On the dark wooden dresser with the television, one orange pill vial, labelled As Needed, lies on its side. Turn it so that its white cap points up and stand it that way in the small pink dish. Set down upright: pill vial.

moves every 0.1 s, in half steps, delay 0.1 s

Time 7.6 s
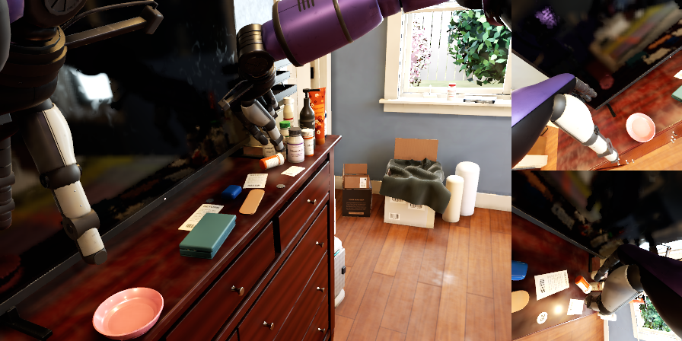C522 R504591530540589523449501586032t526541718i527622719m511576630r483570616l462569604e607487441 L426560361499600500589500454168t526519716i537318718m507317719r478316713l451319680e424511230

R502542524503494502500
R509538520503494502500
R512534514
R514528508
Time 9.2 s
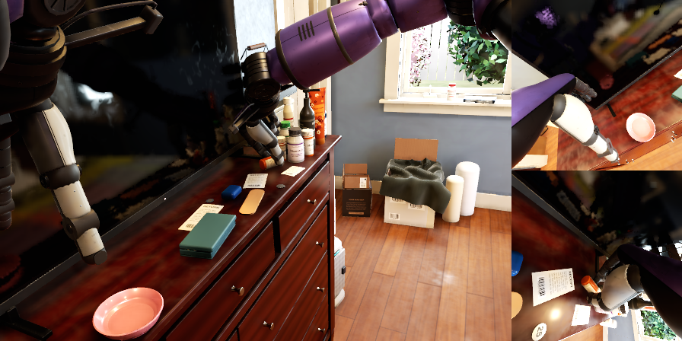C522 R505604537539588526445500584014t526553718i527611720m511576630r483570616l462569604e606494445 L426560361500600500589500454168t526519716i537318718m507317719r478316713l451319680e424511230

Rt500502499i500496499m500500496r500500496l501500497
Rm500499494r500500495l501501495
Rt500506499i500495499m500499494r500500495
Rm500500494r500500495l501501496
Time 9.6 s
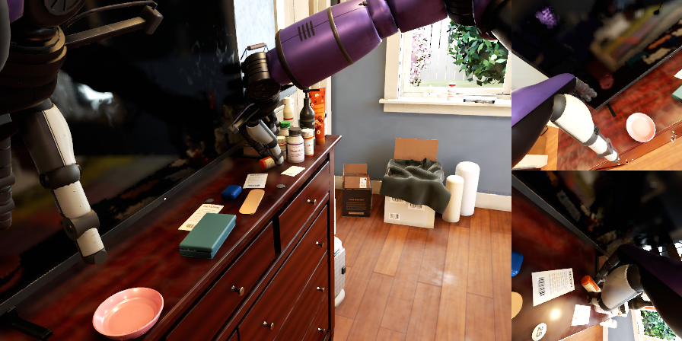C522 R505604537539588526445500584011t526554717i527607719m511576626r483570612l463569600e606494445 L426560361500600500589500454168t526519716i537318718m507317719r478316713l451319680e424511230

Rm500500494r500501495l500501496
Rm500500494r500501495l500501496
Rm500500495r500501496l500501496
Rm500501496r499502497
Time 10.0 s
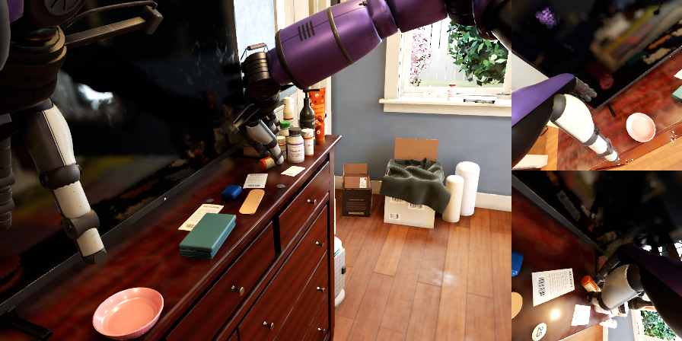C522 R505604537539588526445500584011t526554718i527607720m511576619r483571606l462571596e606493445 L426560361500600500589500454168t526519716i537318718m507317719r478316713l451319680e424511230

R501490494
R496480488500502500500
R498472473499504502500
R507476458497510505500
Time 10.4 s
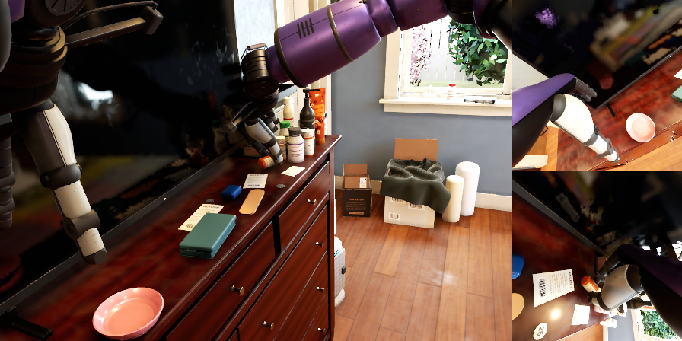C522 R504602536539589525446500584010t526556717i527606719m512577616r482572604l462571594e606493445 L426560361500600500589500454168t526519716i537318718m507317719r478316713l451319680e424511230

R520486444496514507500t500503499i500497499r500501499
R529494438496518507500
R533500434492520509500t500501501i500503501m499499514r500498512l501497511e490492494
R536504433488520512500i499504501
